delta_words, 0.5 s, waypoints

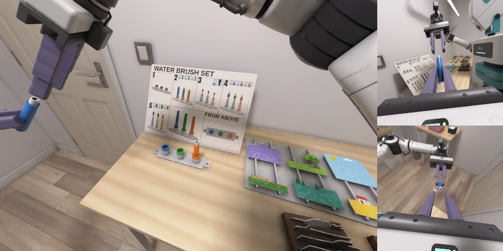R -265 102 252, -68 73 -8, -12 1 99, 33. L -357 166 238, 98 -3 17, 17 0 -99, 18. Base. Head -12 38. Camera 1271, 0 62 79, 100 0 0

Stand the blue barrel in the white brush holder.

R left 18 down 6 near 4 ccw 3 tipleft 2 L down 1 close 3 B500500500
